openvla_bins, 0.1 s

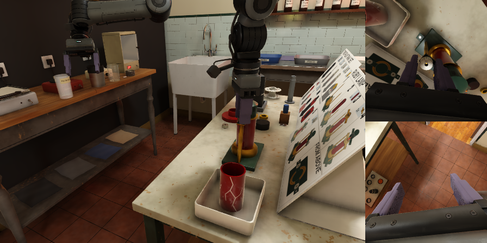R -381 -195 884, 15 97 -18, -98 12 -18, 94. L 166 -14 639, 4 91 41, -3 -41 91, 34. Base. Camera 415, -4 -91 -40

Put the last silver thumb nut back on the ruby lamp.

128 128 128 128 128 128 255 128 125 127 128 128 128 93 128 128 128
